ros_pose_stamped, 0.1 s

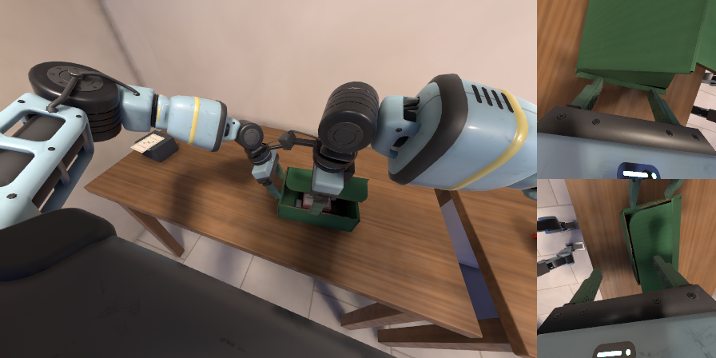R 454 10 213, 17 4 -98, 98 12 17, 90. L 547 124 86, 6 -46 -89, -99 -13 0, 80. Base. Head 20 48. Camera 171 27 543, 63 23 -74, 34 -94 0
right_pose: {position: {x: 0.4537, y: 0.0100, z: 0.2132}, orientation: {x: 0.660, y: 0.746, z: 0.072, w: 0.049}}
right_gripper: {position: 0.0898}
left_pose: {position: {x: 0.5467, y: 0.1236, z: 0.0857}, orientation: {x: 0.729, y: -0.641, z: 0.179, w: 0.159}}
left_gripper: {position: 0.0796}
base: {forward: 0.0000, left: 0.0000, turn_left: 0.000}
head: {pan: 0.349, tilt: 0.836}

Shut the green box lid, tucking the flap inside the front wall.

right_pose: {position: {x: 0.4991, y: 0.0160, z: 0.2192}, orientation: {x: 0.659, y: 0.746, z: 0.081, w: 0.059}}
right_gripper: {position: 0.0558}
left_pose: {position: {x: 0.5464, y: 0.1245, z: 0.0741}, orientation: {x: 0.731, y: -0.642, z: 0.170, w: 0.156}}
left_gripper: {position: 0.0803}
